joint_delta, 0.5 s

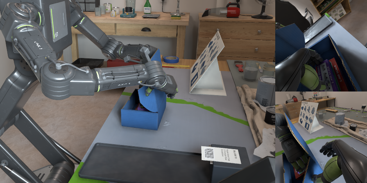R joints 57 43 -64 81 110 -52 -3, 514 -102 891, -37 56 -74, 83 56 1, 69, tips 13 3 124, 21 87 126, 4 87 125, -12 87 122, -27 88 109. L joints 40 20 -49 87 67 -74 -45, 449 13 789, 0 1 -100, -2 100 1, 58, tips 15 -11 124, 21 -84 125, 4 -83 124, -13 -85 122, -28 -88 110. Torso joints 411. Base. Camera 567 -1153 1324, -12 92 -38, 99 13 0

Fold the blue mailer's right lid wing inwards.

R495500508518510521544468t503527498i500487499m501492500r500496500l499496499 L494501500493501505492502t500500500i500500500m500499501r500500500l500501500 B500500500
